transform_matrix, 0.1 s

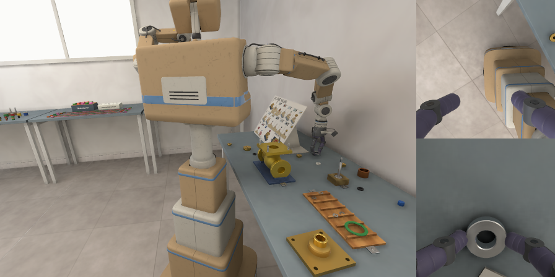R 389 -506 18, 0 1 -100, -84 54 0, 34, tips 0 -25 145, 0 26 146. L 343 223 361, 0 0 -100, 0 -100 0, 50, tips 0 33 146, 0 -33 147. Base. Camera -810 -418 504, 85 40 -34, 41 -91 -5
right matrix: -0.540 -0.842 0.001 0.389 -0.842 0.540 0.005 -0.506 -0.005 0.002 -1.000 0.018; gripper: 0.034; thumb: 0.000 -0.025 0.145; index: 0.000 0.026 0.146
left matrix: 1.000 0.000 -0.002 0.343 0.000 -1.000 0.001 0.223 -0.002 -0.001 -1.000 0.361; gripper: 0.050; thumb: 0.000 0.033 0.146; index: 0.000 -0.033 0.147
base: 0.000 0.000 0.000

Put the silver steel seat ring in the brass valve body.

right matrix: -0.540 -0.842 0.001 0.381 -0.841 0.540 0.005 -0.503 -0.005 0.002 -1.000 0.041; gripper: 0.019; thumb: 0.000 0.001 0.134; index: 0.000 -0.012 0.128
left matrix: 1.000 0.000 -0.001 0.343 0.000 -1.000 -0.001 0.223 -0.001 0.001 -1.000 0.361; gripper: 0.049
